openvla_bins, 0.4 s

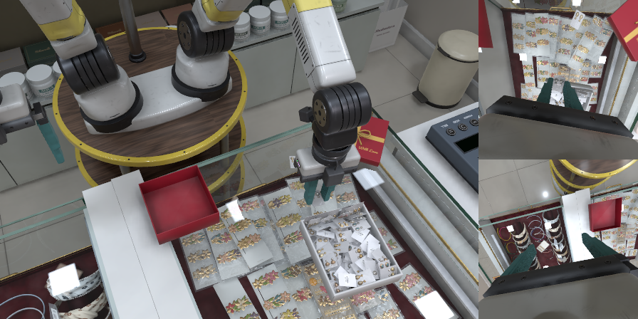R -355 11 709, -1 61 80, 91 -33 26, 110. L 162 75 915, -1 61 80, 97 -19 15, 26. Camera 861, 0 -61 -79

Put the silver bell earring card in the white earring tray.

128 128 128 128 128 128 255 186 158 109 128 112 107 58
